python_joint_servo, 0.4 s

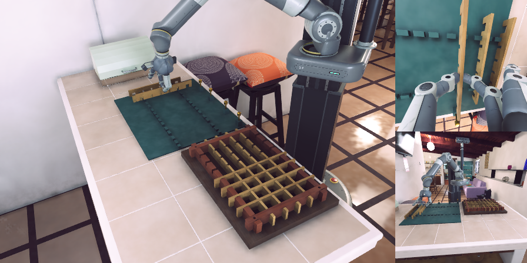R joints 62 52 -5 81 -22 48 52, 299 -638 90, -11 -18 -98, -53 -82 21, 2, tips 0 -14 175, 30 105 172, 0 11 177, -30 107 170. Torso joints 863. Base. Camera 1379 244 794, -68 -45 -58, -51 86 -6
arm.servo_j([1.086, 0.901, -0.085, 1.406, -0.384, 0.840, 0.908])
arm.gripper.move(0.002)
arm.move_thumb(0.000, -0.014, 0.175)
arm.move_index(0.030, 0.105, 0.172)
arm.move_middle(0.000, 0.011, 0.177)
arm.move_ring(-0.030, 0.107, 0.170)
torso.move(0.863)
base.move(0.000, 0.000, 0.000)

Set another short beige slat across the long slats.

arm.servo_j([0.996, 0.766, -0.085, 1.557, -0.412, 0.853, 1.001])
arm.gripper.move(0.000)
arm.move_thumb(0.000, 0.005, 0.167)
arm.move_index(0.030, 0.109, 0.170)
arm.move_middle(0.000, -0.017, 0.163)
arm.move_ring(-0.030, 0.099, 0.174)
